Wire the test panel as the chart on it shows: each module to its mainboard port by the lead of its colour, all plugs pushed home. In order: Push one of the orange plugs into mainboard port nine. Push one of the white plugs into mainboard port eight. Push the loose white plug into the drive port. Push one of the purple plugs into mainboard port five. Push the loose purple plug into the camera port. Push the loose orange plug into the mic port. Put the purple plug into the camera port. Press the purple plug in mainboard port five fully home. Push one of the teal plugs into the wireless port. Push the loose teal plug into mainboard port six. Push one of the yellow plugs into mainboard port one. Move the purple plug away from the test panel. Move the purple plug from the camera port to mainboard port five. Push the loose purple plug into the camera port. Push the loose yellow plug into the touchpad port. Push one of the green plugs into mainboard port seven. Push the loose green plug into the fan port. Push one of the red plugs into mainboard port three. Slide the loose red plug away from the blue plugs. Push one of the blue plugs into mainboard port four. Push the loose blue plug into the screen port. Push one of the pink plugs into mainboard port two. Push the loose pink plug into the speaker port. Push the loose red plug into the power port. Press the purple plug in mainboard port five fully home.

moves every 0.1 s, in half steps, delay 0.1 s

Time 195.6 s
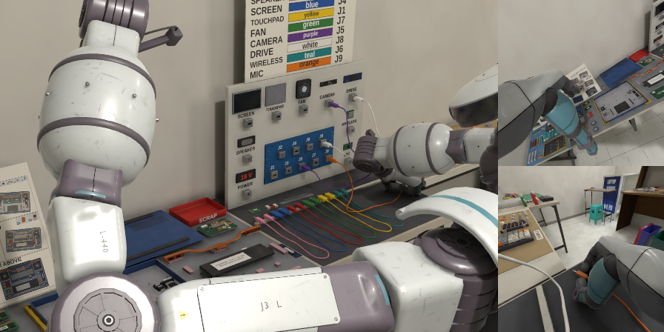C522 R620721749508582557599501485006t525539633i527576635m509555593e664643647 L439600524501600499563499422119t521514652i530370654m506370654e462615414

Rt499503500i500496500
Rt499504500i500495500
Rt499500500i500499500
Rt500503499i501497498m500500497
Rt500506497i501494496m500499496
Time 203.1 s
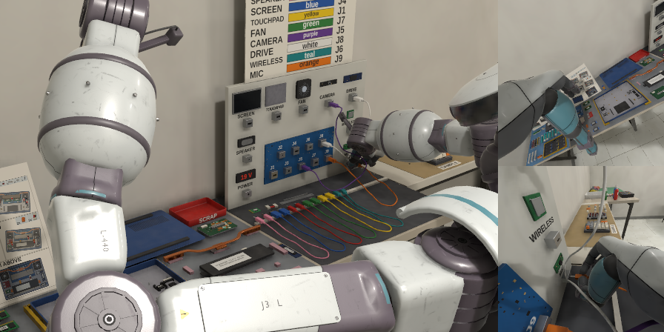C522 R589712779469582548585501553000t523544633i527570636m509556578e648641647 L440600524501600499563499422119t521514652i530370654m506370654e462615414

R501502502
R504504502t503508497i502491495
R504504502t502505499i501494497
Rt502506498i501493496
R500500500t502507497i501492495
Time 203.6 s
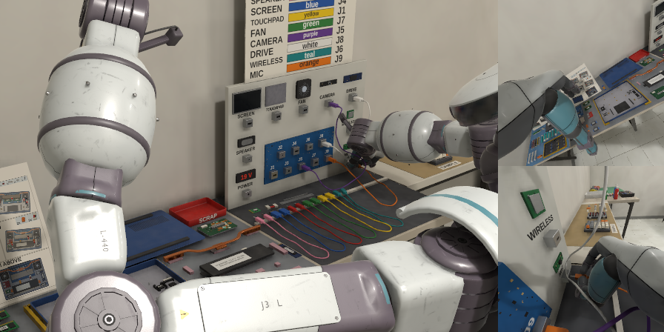C522 R589713779469582548585501553000t523544633i527570636m509556578e648642647 L439600524501600499563499422119t521514652i530370654m506370654e462615414

R497498499t502509497i502491495
R496496500t502510496i502489494
R496498500t502511495
R497500502i503488493
R498502504497500499500t502510496i502489494
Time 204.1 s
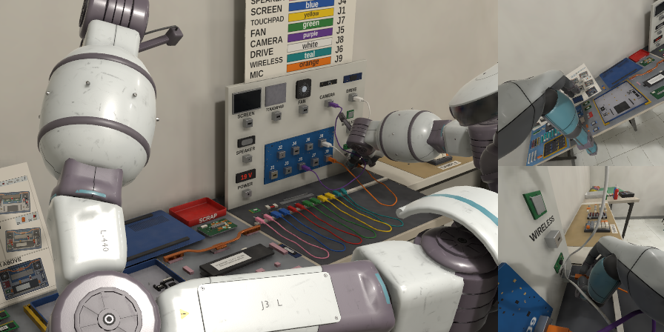C522 R589712779469582548585501553000t523544633i527570636m509556578e648642647 L439600525501600499563499422119t521514652i530370654m506370654e462615414

Rt502509497i501490495
Rt503510496i501489494
Rt503511495i503488493
hold
hold
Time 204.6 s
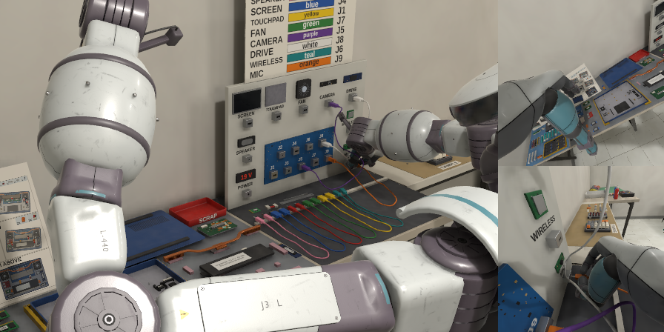C522 R589712779469582548585501553000t523544633i528569636m509556578e647642647 L439600524501600499563499422119t521514652i530370654m506370654e462615414

Ri501488493
hold
hold
R496500500499502498500t503514494i501486492
R494500501499504498500t504519491i503481488m500500501
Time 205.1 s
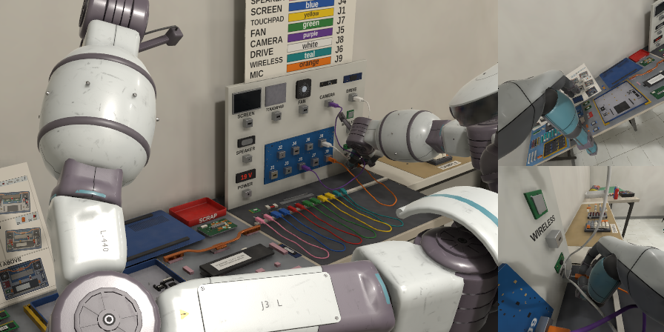C522 R589712779469582548585501553000t523544633i529569636m509556578e647642647 L439600524501600499563499422119t521514652i530370654m506370654e462615414

R493502504497504499500t505520490i504480487
R494502506t505520489
R492502507
R492502507
R494502506500496500500
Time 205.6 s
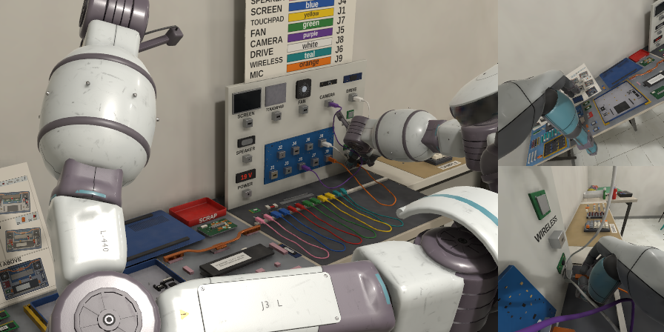C522 R588712780470583548586501552000t522544633i527570637m509556579e643642647 L440600524501600499563499422119t521514652i530370654m506370654e462615414

R494504509500492500500
R494504509504494502500
R491506508506500506500
R490506506505508504500
R487506506500514500500
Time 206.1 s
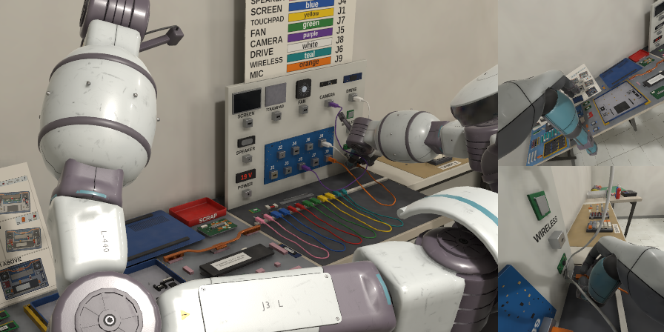C522 R588712781467581549584502554000t521544633i527570637m509556579e645643647 L440600524501600500563499422119t521514652i530370654m506370654e462615414

R485504509491510494500
R486500511487504489500
R488502512492498495500
R490506511501494502500
R494506506504494502500e511496503
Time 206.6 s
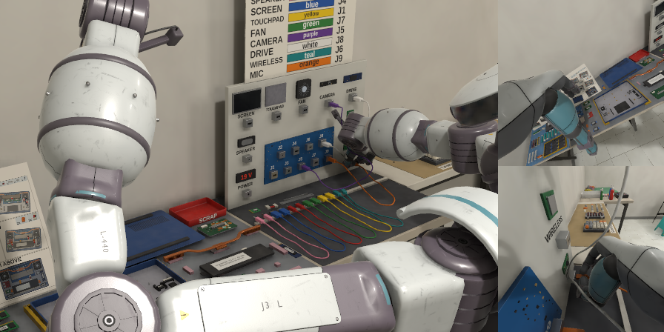C522 R586712782472584547587501549000t521545632i527570637m509556579e637644646 L439600524501600499563499422119t521514652i530370654m506370654e462615414

Re500496500
hold
hold
hold
hold
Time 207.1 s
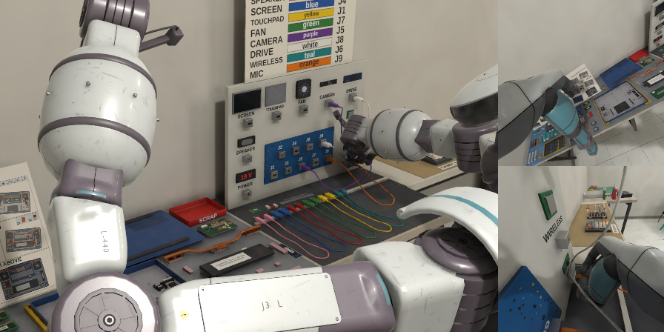C522 R587712782471583548586501551000t521545632i527570637m509556579e638643646 L440600524501600499563499422119t521514652i530370654m506370654e462615414

hold
hold
hold
hold
hold
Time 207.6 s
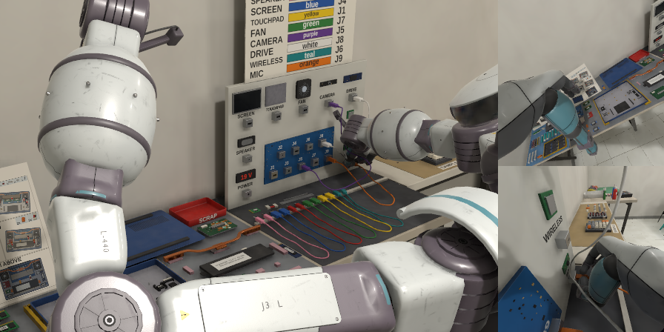C522 R587712782471583548586501551000t521545633i527570637m509556579e638643646 L440600524501600499563499422119t521514652i530370654m506370654e462615414

hold
hold
R497502502t506520490m500500499
R498500501t505514493i503485490m500499503
R499500498t504504498i501497496m500500507
R498498497t503497500i498505498m500499512
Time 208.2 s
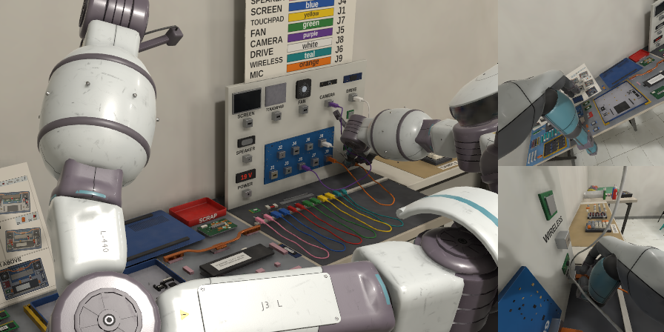C522 R587712781471583548586501551000t521545633i529569637m509556579e639642646 L439600524501600499563499423119t521514652i530370654m506370654e462615414

R502496492t502496501i495507499m500499510
R511494484t502498501i498503500
R524486474t500497501i498504501m499500503
R530478468500498500500t500497500i499503500
R531478467500494500500e584472500
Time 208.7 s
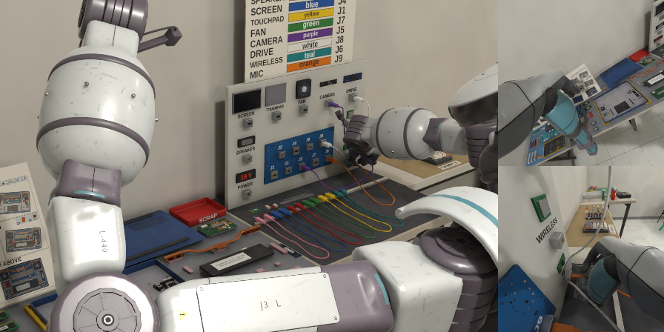C522 R590710777471583548586501551004t524541633i526576635m508554593e652639648 L439600525501600499563499422119t521514652i530370654m506370654e462615414

R528482465500490500500i500501500e582474500
R530482461498488501500e588478495
R536480455498484501500t500503500i500499500e600476488
R542474449499482503500t500506500i500495500
R545470443499482503500t500505500
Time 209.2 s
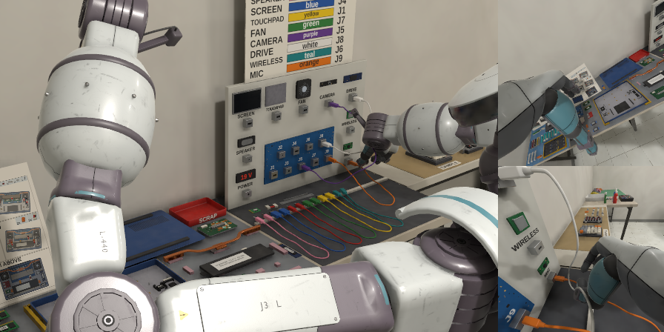C522 R598704766466583545580500560005t524541633i526577635m508554593e677632646 L439600525501600499563499422119t521514652i530370654m506370654e462615414

R542472435500480500500t500503500i501495500
R536472429500478500500t500502500i501495500e606480466
R524474420498476501500t500502500i501495500e596480465
R508476413498476501500t500503500i500495500e584486465
R489480408500472504500t500504500i500495500e574492467
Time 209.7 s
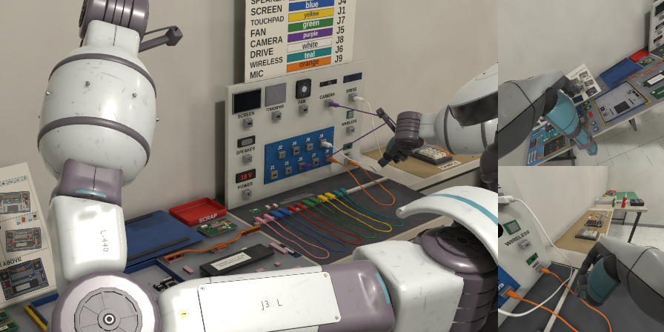C522 R606697746460583538568499573000t524546633i528569636m508554593e703628638 L439600525501600499563499423119t521514652i530370654m506370654e462615414

R470490413500474504500t500504500e548498475
R451502420499474503500t500504500e527498486
R442510428498474501500t500501499i500498499m500500499
R439524434500476500500t501501498i501497498m501500497
R436524445501478502500m501499496
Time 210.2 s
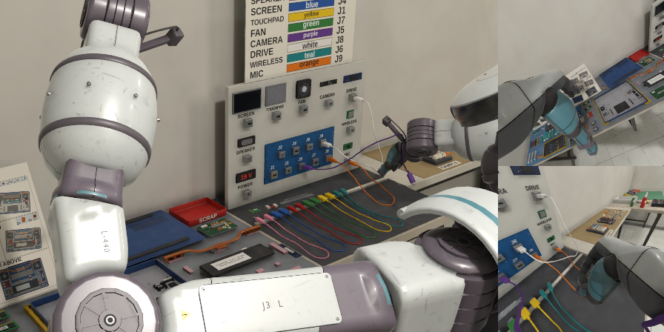C522 R598696725452583529552500586000t524549634i527566636m508554593e710628635 L440601524501600499563499422119t521514652i530370654m506370654e462615414

R445540459498480501500t500502499m500500496
R455552476498480501500m500500496e482510509
R467560492500482500500e484508508
R479560504500484500500m500500498
R488554507500486500500
